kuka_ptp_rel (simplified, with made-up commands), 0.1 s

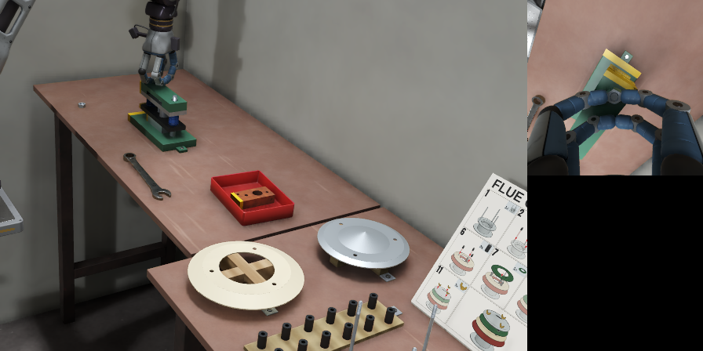R joints -17 29 93 0 59 -17, 853 174 979, -1 0 -100, 83 56 0, 13, tips 19 -15 130, 18 14 131, -18 7 128, -18 -7 128. Torso joints 359. Camera 25 -1435 1650, 54 71 -45, 83 -55 10

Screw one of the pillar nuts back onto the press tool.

PTP_REL {A1 -0.03, A2 -0.51, A3 0.86, A4 0.07, A5 -0.38, A6 12.58}
GRIP(0.0)
SET_middle({middle_x 0.0, middle_y 1.2, middle_z 0.3})
